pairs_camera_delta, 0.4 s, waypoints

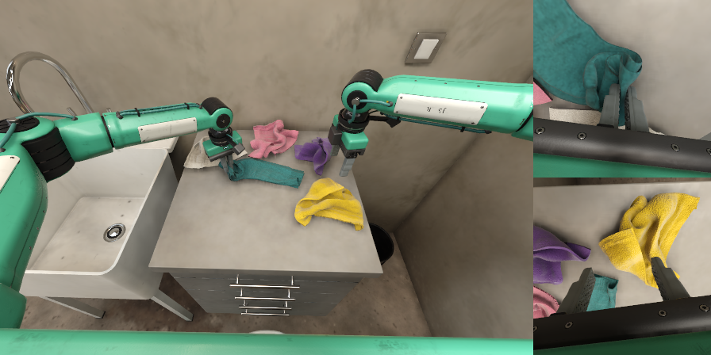R 203 -44 634, 0 66 75, 12 75 -65, 70. L -130 -35 768, 3 65 76, -86 40 -31, 8. Base. Camera 1457, 0 -66 -75

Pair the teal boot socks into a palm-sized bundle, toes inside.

R: position x=+0 y=+0 z=-1 rotation rx=+0.1 ry=+0.0 rz=+0.0 | L: position x=+47 y=-38 z=-27 rotation rx=-3.0 ry=+4.3 rz=+21.9 grip=+1 | base forward=+0 left=+0 turn_left=+0.0
